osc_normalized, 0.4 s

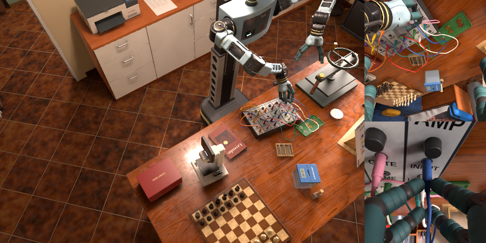R 476 52 861, 64 3 -77, -3 100 1, 5, tips 19 -8 131, 19 13 132, -19 7 132, -19 -7 132. L 438 136 1145, 33 -30 -90, 68 74 0, 112, tips 19 66 131, 19 -66 131, -19 -66 131, -19 66 131. Base. Camera 1010 -980 2265, -47 23 -85, 53 85 -6

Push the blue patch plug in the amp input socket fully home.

[0.001, 0.000, -0.010, 0.000, 0.000, 0.000, 1.00, 0.000, 0.157, -0.114, 0.000, -0.266, -0.198, 0.000, -0.233, -0.207, 0.000, 0.233, -0.201, -0.002, 0.001, 0.001, 0.000, 0.000, 0.000, -1.00, 0.000, 0.000, 0.000, 0.000, 0.000, 0.000, 0.000, 0.000, 0.000, 0.000, 0.000, 0.000, 0.000, 0.000, 0.000]
